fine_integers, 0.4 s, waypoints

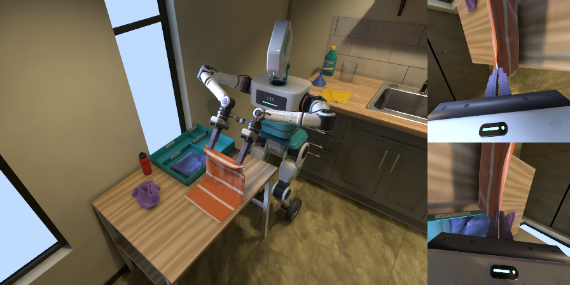R 578 -103 238, 63 0 -77, 77 0 63, 4. L 578 94 239, 64 -1 -77, -77 0 -64, 4. Base. Camera 1356 675 1132, -56 -55 -62, -65 75 -7
57815,-10276,23817,18288,18222,6548,404,57812,9415,23865,-18209,18237,-6689,384,0,0,0

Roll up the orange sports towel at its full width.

53412,-10280,19466,19678,19572,4680,0,53423,9476,19480,-19617,19638,-4784,0,0,-4,-3
